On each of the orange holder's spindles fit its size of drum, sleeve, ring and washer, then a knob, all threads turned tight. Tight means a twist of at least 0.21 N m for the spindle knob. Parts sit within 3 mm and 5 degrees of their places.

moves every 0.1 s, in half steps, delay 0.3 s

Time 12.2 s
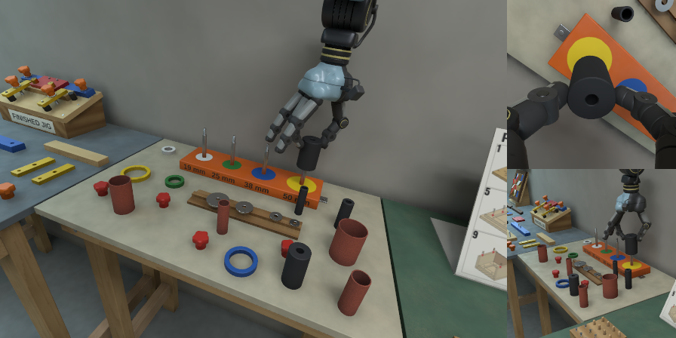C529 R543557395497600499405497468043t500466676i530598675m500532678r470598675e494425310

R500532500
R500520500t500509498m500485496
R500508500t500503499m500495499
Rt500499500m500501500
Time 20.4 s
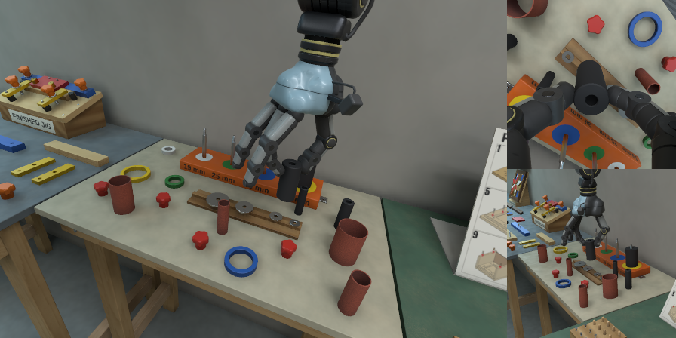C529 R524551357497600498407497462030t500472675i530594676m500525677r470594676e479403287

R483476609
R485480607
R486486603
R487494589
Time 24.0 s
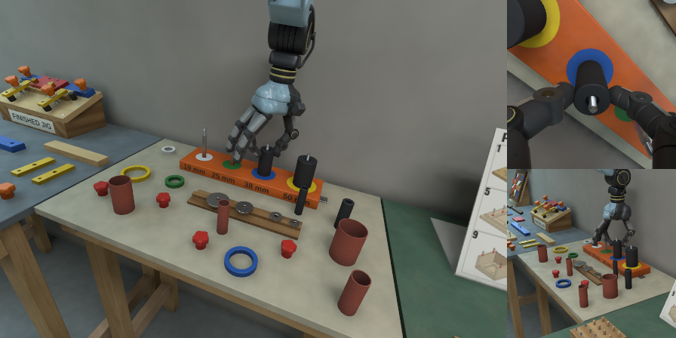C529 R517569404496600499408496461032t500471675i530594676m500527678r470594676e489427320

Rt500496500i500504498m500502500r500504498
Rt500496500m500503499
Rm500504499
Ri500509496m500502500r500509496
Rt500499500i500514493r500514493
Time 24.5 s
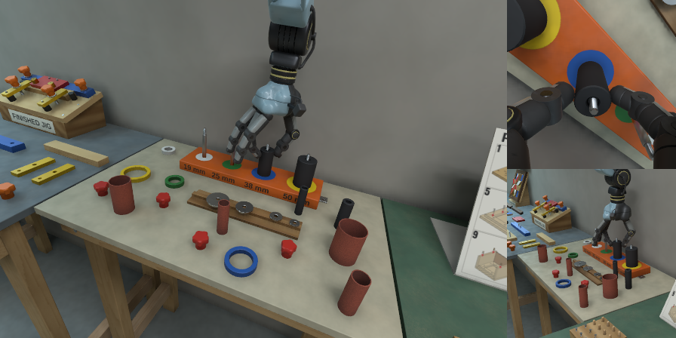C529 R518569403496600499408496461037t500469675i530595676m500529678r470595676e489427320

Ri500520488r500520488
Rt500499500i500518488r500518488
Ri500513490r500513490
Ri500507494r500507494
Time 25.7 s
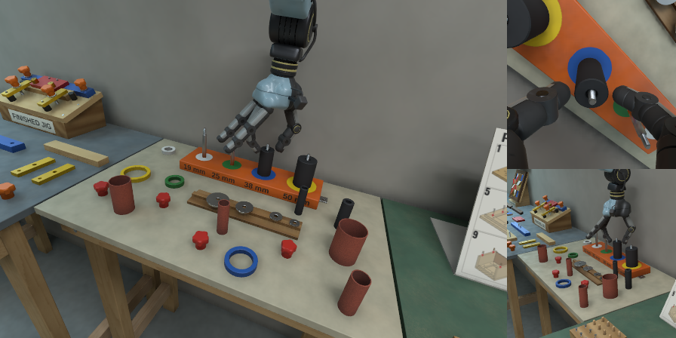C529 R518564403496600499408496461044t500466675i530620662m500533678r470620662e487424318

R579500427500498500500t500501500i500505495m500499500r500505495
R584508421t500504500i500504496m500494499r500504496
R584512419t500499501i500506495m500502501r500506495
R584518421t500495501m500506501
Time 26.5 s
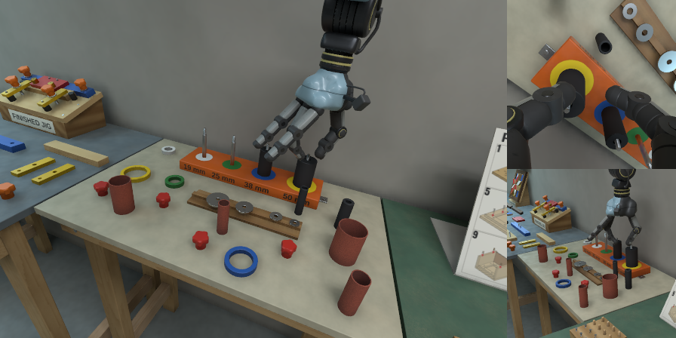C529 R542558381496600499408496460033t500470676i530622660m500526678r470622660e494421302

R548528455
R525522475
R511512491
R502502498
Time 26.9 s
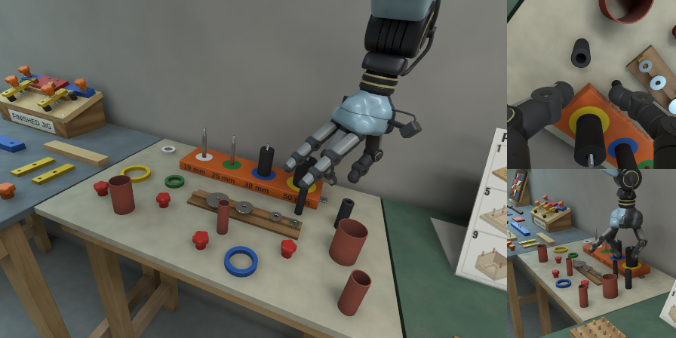C529 R558563367496600498409496460036t500469676i530624657m500528678r470624657e502426294

hold
hold
hold
R500514502
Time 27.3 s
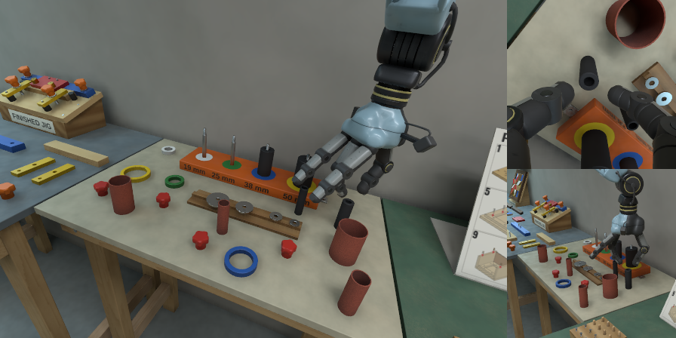C529 R561566364496600498409496460035t500469676i530624657m500528678r470624657e504428293

R502530502
R502542502
R502540500
R500532500
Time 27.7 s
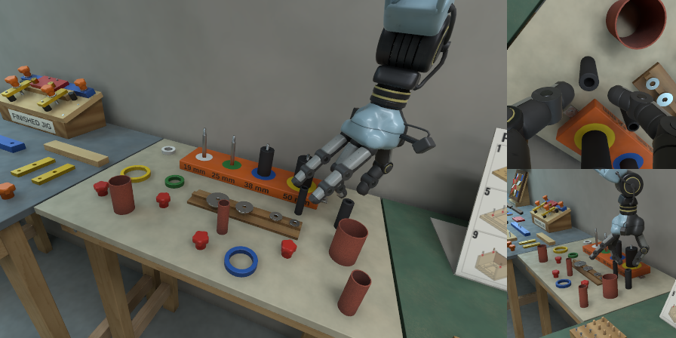C529 R561568364496600498409496460035t500470676i530624657m500528678r470624657e504428293

R500524500
R500512502
R498504500
hold
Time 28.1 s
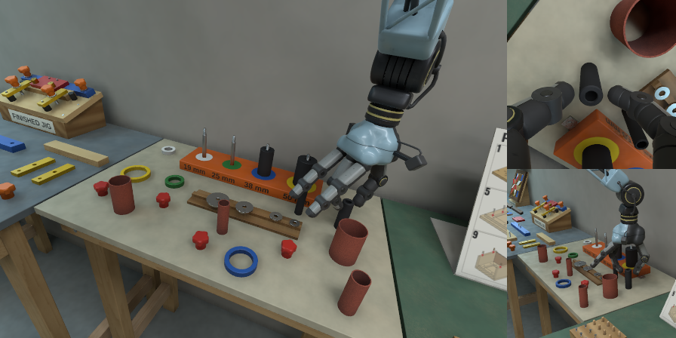C529 R562575364496600498409496460035t500470676i530624657m500528678r470624657e507433295

Rt500502500m500499500
Rt500505500m500496500
Rt500505500
Rt500505500m500496500
Rt500505500m500496500
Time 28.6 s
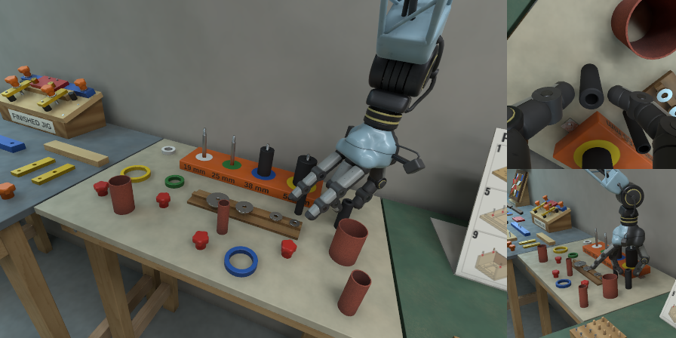C529 R561576364496600498409496460034t500470676i530624657m500527678r470624657e507433296

Rt500505500m500496500
Rt500505500m500496500
Rt500502499m500498499
Rt500506498i500496504m500490497r500496504
Rt500510496i500493506m500483494r500493506
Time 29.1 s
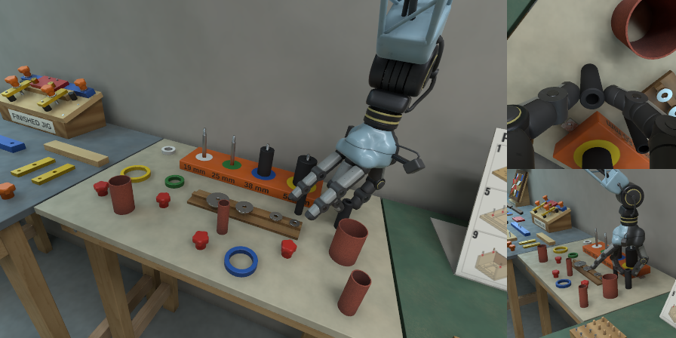C529 R561576364496600498409496460022t500477676i530624657m500522678r470624657e507433296

Rt500512496i500493506m500481493r500493506
Rt500513495i500492506m500481493r500492506
Ri500492506r500492506
Ri500492506r500492506
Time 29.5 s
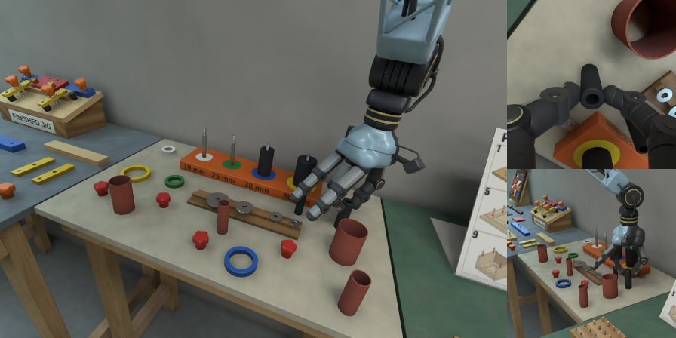C529 R561576364496600498409496460019t500478676i530620661m500520678r470620661e507433296

Ri500492505r500492505
Ri500492505r500492505
R500494500i500492505r500492505
R498482500i500492505r500492505
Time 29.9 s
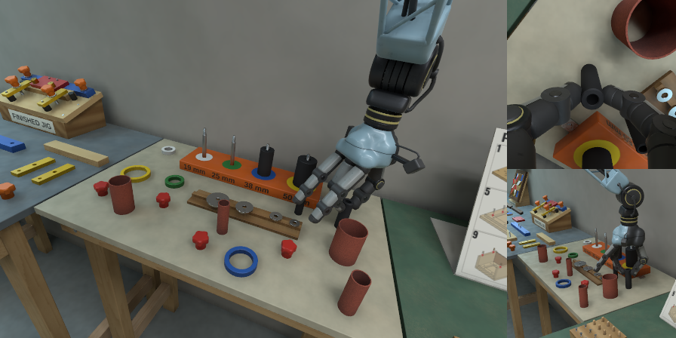C529 R561576364496600498409496460017t500479675i530612667m500520677r470612667e507433296

R493466505e491484489
R482448512500498500500
R467434524
R445426538
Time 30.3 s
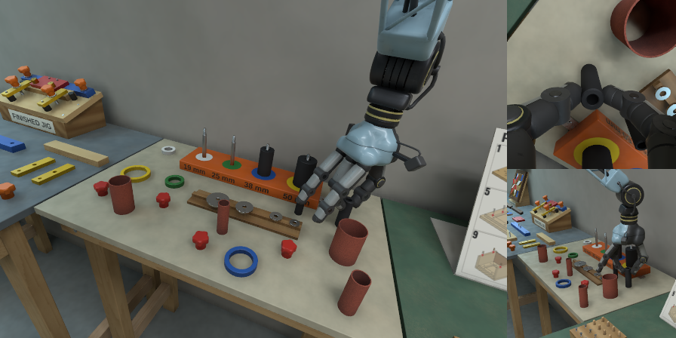C529 R561574364496600498409496460017t500479675i530602674m500520677r470602674e507433295

R427428552
R421436557500498500500
R416444560
R414450562500498502500
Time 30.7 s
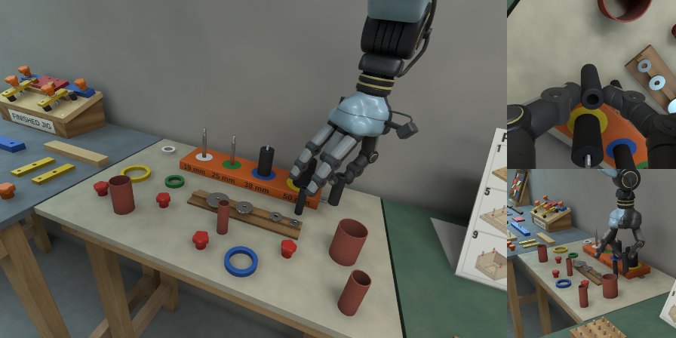C529 R553561370497600498409496459017t500479675i530600675m500520677r470600675e501425294

R412454564500498502500
R412460564
R410462566500498500500
R407466567
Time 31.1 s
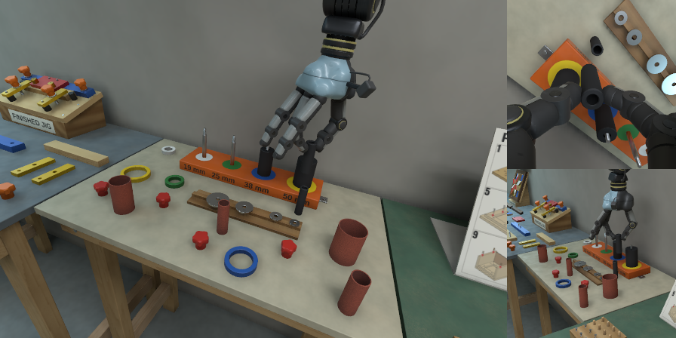C529 R536550382497600498409496458017t500479675i530600675m500520677r470600675e491417299

R405470567500498502500
R405476567500498502500
R410484566
R410492566500498500500
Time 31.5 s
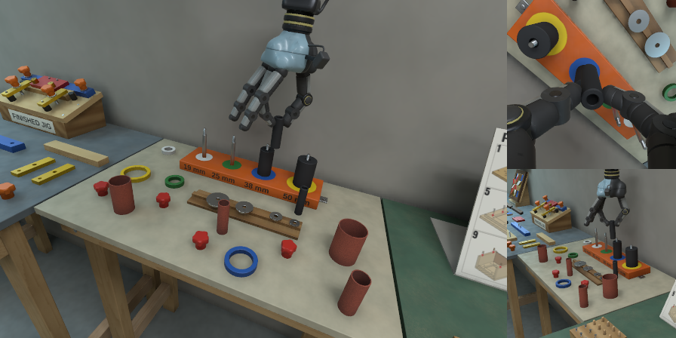C529 R518543395497600498410496457017t500479675i530600675m500520677r470600675e482412305

R423506555
R447520538
R474522519
R491512507
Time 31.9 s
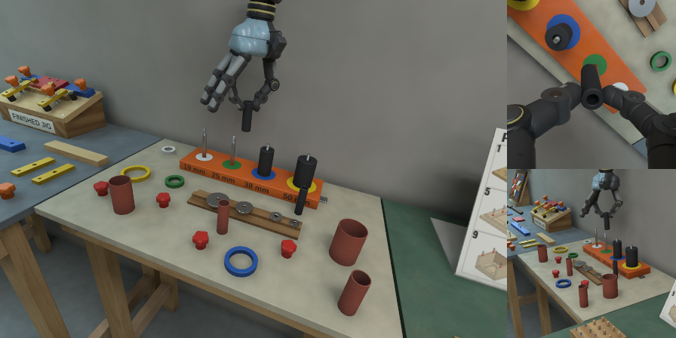C529 R499540408497600498410496456017t500479675i530600675m500520677r470600675e475411313

hold
hold
hold
R502506500500498502500
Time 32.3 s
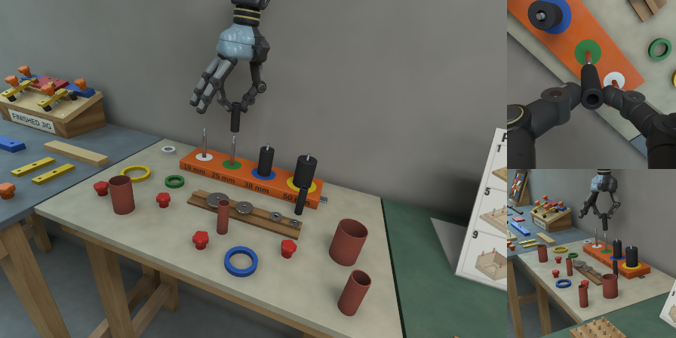C529 R494543412497600498410496456017t500479675i530600675m500520677r470600675e474412318

R504512500500498504500
R504520500498500504500
R502522500
R498522502
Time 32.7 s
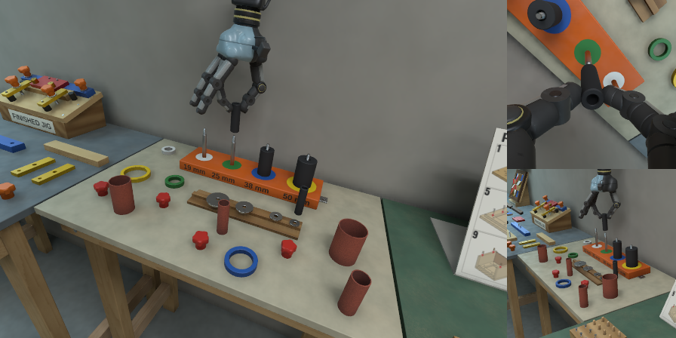C529 R494544412496600498411495455017t500479675i530600675m500520677r470600675e474413318

R500522500
R502524500
R502524500
R500514500
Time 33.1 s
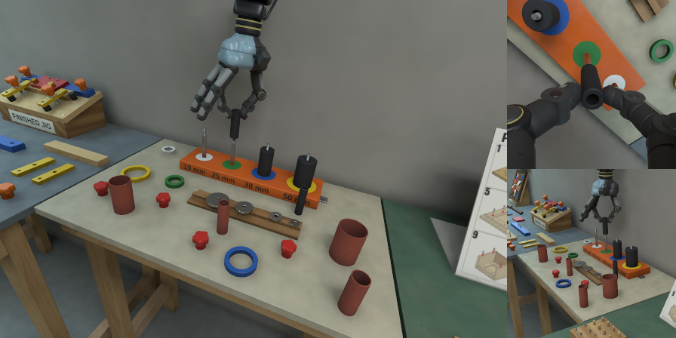C529 R494548412494600497411493455018t500479675i530600675m500520678r470600675e476415319

hold
hold
R500516500
R500536500
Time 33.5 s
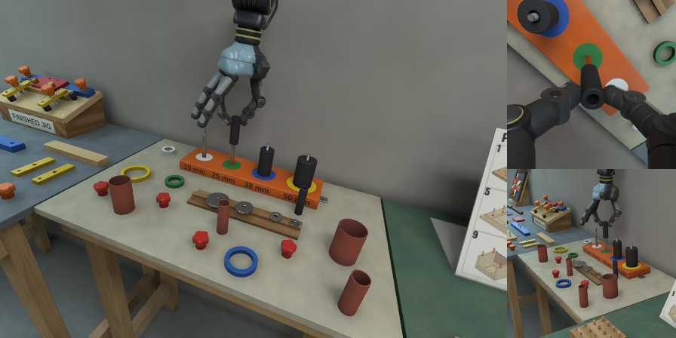C529 R495552412494600497411493455018t500479675i530600675m500520678r470600675e477417321

R500554500
R500560502
R500556500
R500548500
R502532500
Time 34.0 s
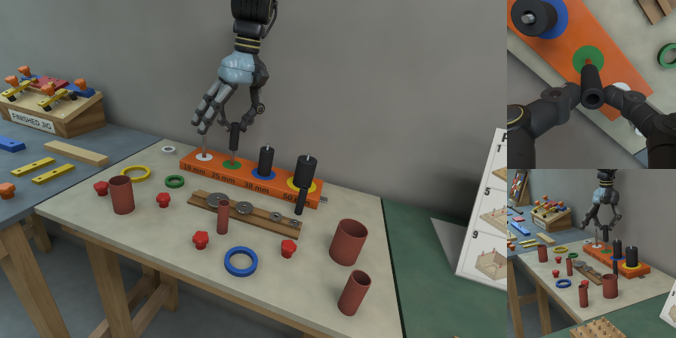C529 R495558412494600497411493455019t500479675i530600675m500521678r470599675e479420323

R502520500t500509497m500485494
R502510500t500503499m500495498
Rt500499500m500499500
Rm500500501
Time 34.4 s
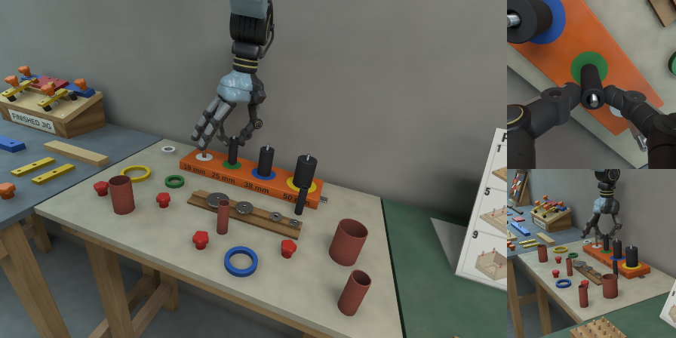C529 R495568412494600496411493455019t500479675i530600675m500521678r470599675e481425327

Rt500498500m500499500
Rm500500499
Rt500496500m500502499
Rt500495500i500508495m500504499r500508495
Rt500495500i500514491m500504500r500514491
Ri500518487m500502500r500518488
Ri500515490r500515490
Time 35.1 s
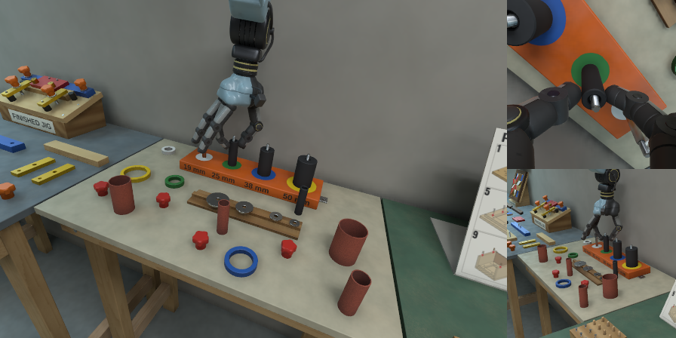C529 R495569412494600497411493455024t500476675i530600675m500524678r470599675e482425327

Ri500512491r500512490
Ri500508494r500507494
Ri500504496r500505496
Ri500502498
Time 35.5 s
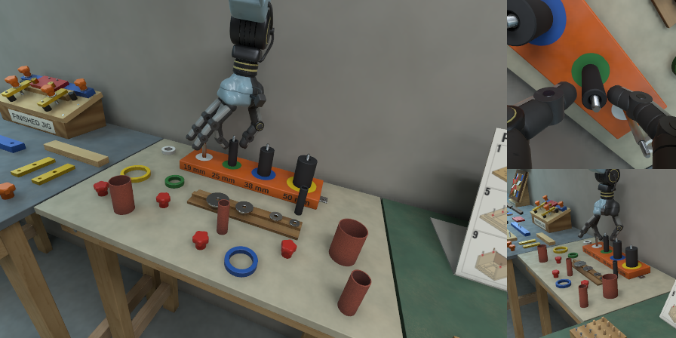C529 R495569412494600497411493455032t500472676i530616664m500527678r470617664e482425327

hold
R498488500
R498470500i500505496
R500450498t500502500i500503497m500497500
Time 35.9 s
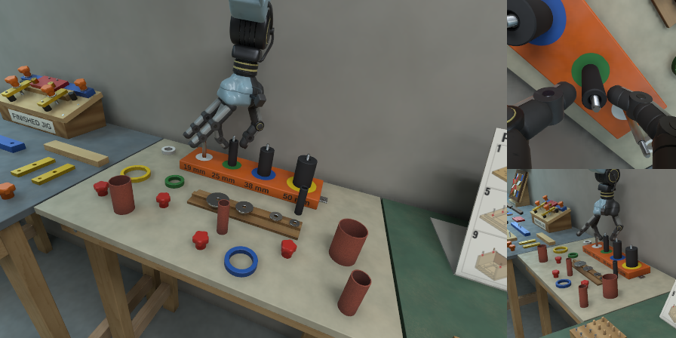C529 R495569412494600497411493455032t500472676i530622660m500527678r470623659e482425327

R502438496i500502498m500496499r500499501
R518442484t500501500i500501499m500499500r500500499
R539462464t500501500m500498500r500500499
R563484443t500505499i500496503m500492498r500497502
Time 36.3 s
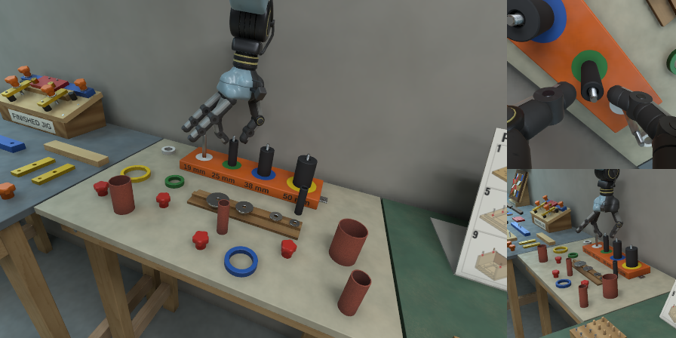C529 R495564412494600497411494455032t500472676i530624658m500527678r470624657e480423325

R579500429500500500500t500501500i500499500m500499500r500501499
R584508423t500500501i500501499m500501501
R584514421t500498501
R586518424t500496501m500505501
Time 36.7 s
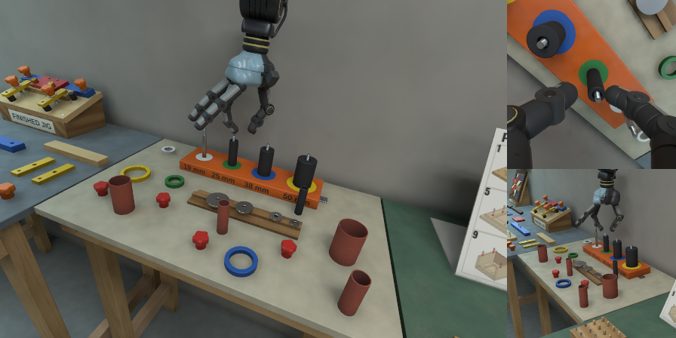C529 R502556406495600497411494455026t500474675i530624657m500523677r470623657e481418318

R586522424500500498500t500497500
R583524425t500499500m500501500r500501500
R579528427t500501500m500499500
R568530440
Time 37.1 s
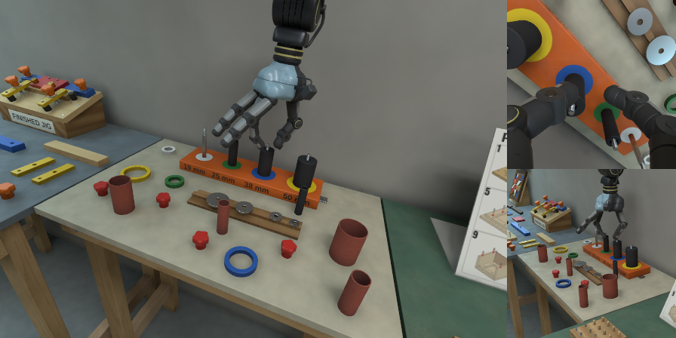C529 R519558391495600497411494455027t500474676i530625656m500524678r470624657e487417308

R547530457500500498500
R525522477
hold
R502502498
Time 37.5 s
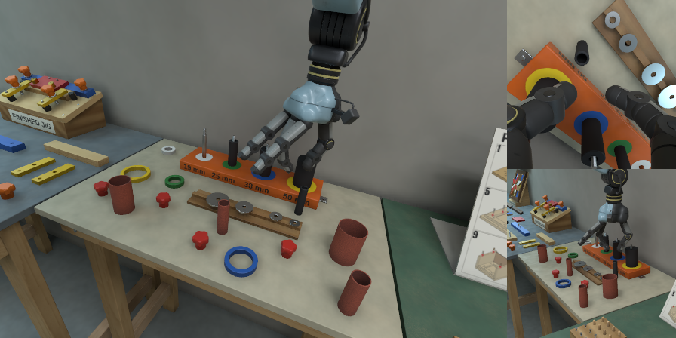C529 R535564376495600498411495455029t500473676i530625656m500525678r470625656e494420300

hold
hold
R500518500
R500534500
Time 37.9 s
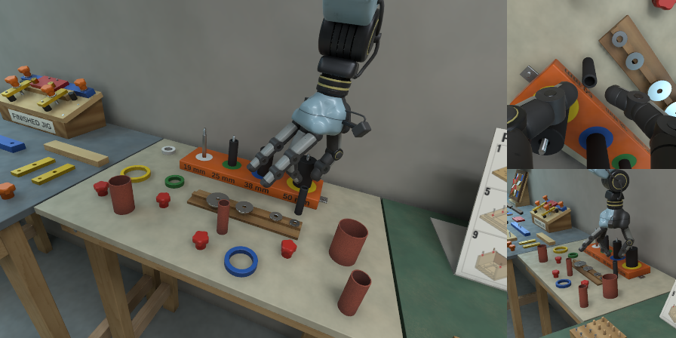C529 R538566373496600498411495455028t500473676i530625656m500525678r470625657e496422299

hold
R500504500
R500506500
R500526500
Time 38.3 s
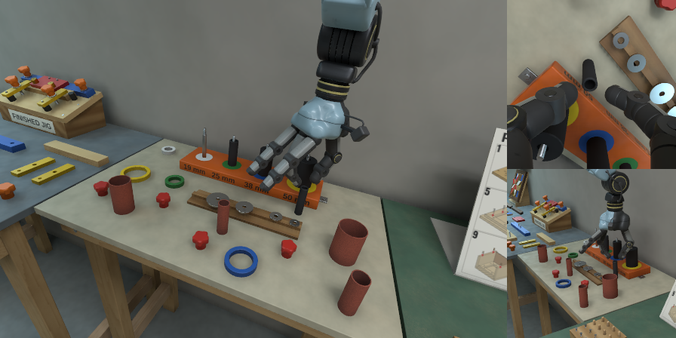C529 R538570373496600498411495455028t500473676i530625656m500525678r470625657e497423300

R500534500
R500526500
hold
R500504500
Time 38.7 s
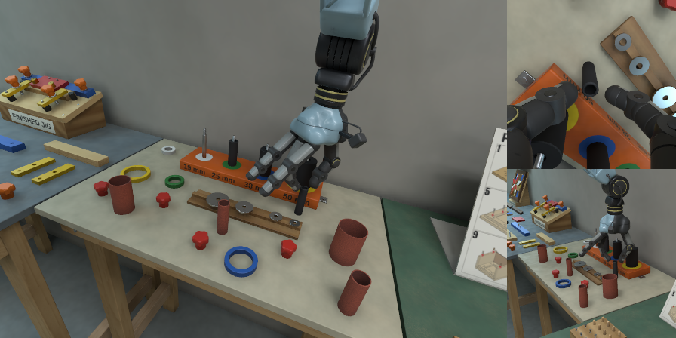C529 R538573373496600498411495455028t500473676i530625656m500525678r470625657e498425301

hold
Rt500504500m500496500
Rt500505500m500495500
Rt500505500m500495500
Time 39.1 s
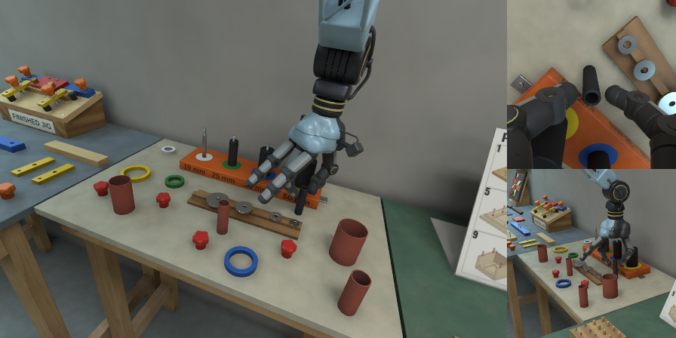C529 R538576373496600498411495455028t500473676i530625656m500525678r470625657e499427302

Rt500505500m500495500
Rt500505500m500495500
Rt500505500m500495500
Rt500502499i500499501m500496499
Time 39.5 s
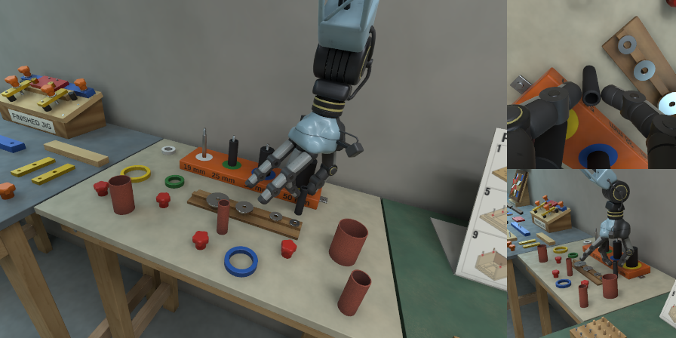C529 R538576373496600498411495455018t500478676i530625656m500520678r470625657e499427302

Rt500506497i500495505m500489495r500497503
Rt500510495i500493506m500482492r500493506
Rt500512495i500493506m500481492r500492507
Ri500492506r500492506
Ri500492506r500492506
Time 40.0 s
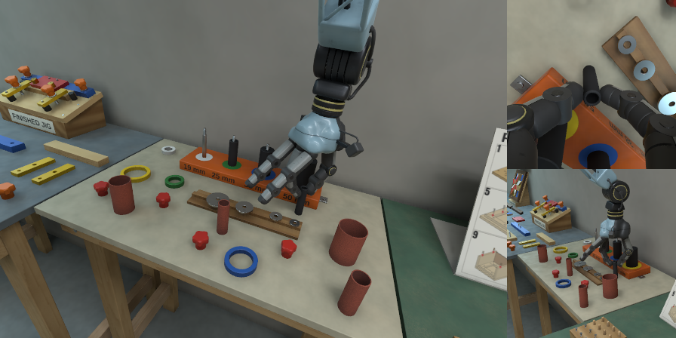C529 R538576373496600498411495455014t500480676i530624657m500517678r470624657e499427302

Rt500511496i500492506r500492506
Ri500492505r500492505
Ri500492505r500492505
Ri500492505r500495503
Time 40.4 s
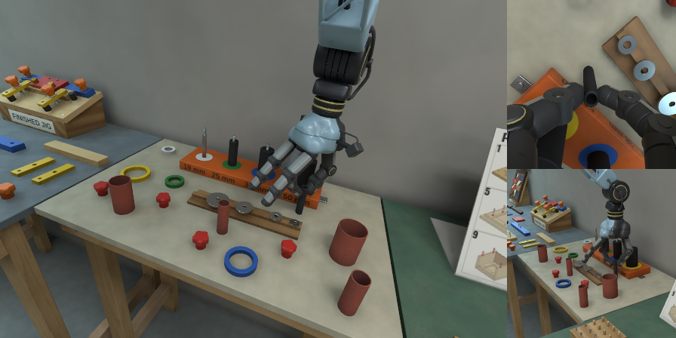C529 R538576373496600498411495455009t500482675i530615665m500514677r470615665e499427302

R500490500i500492505r500494503
R498478502
R487460509r500495503
R472448519r500495503
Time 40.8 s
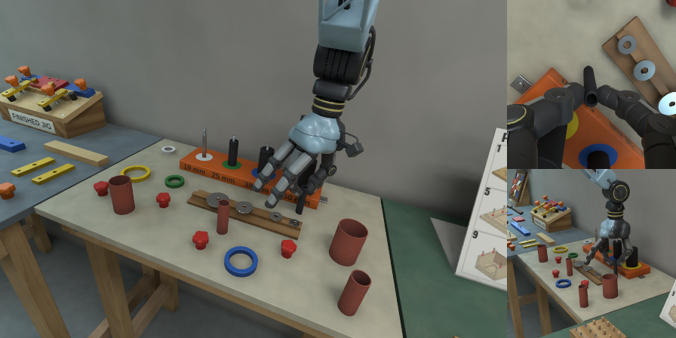C529 R538576373496600498411495455009t500482675i530605671m500514677r470606671e499427302

R450440534
R434438547r500498501
R423440553
R419444557
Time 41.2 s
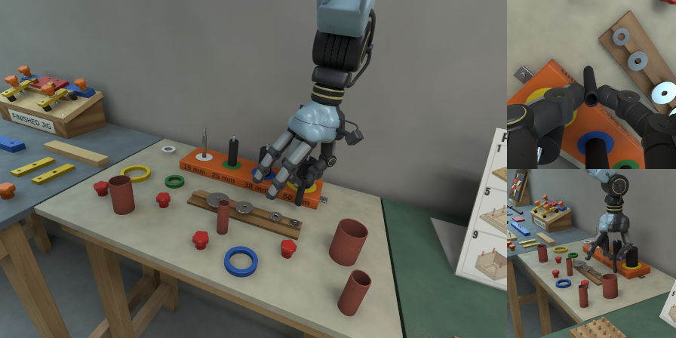C529 R536569375496600498411496455009t500482675i530600675m500514677r470600674e496423301

R416448559
R414452560
R416454560
R414458562502500502500
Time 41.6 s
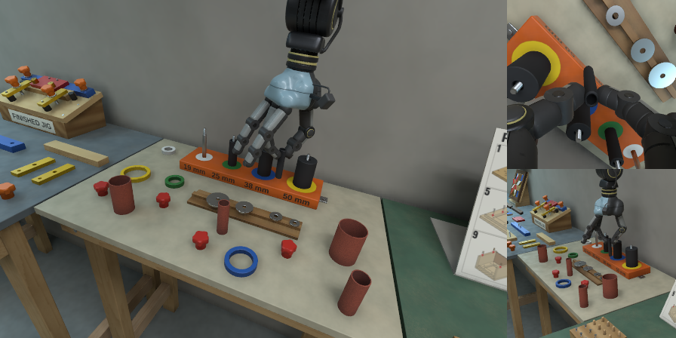C529 R522557385497600498411496455009t500482675i530600675m500514677r470598675e486415304

R412460562
R412464562
R412468562
R412472564
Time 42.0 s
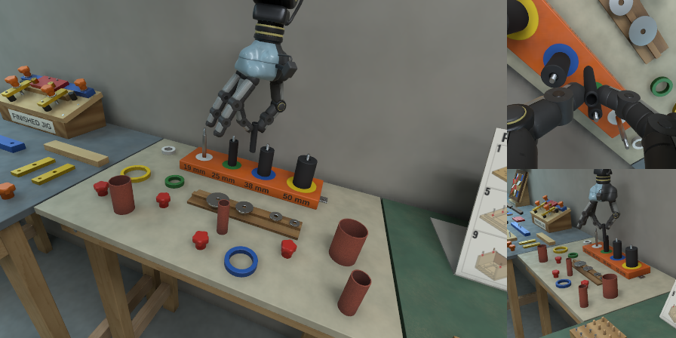C529 R504548397496600498411496455009t500482675i530600675m500514677r470598675e478410309

R412480562500502500500
R417490557
R438506543
R462518528
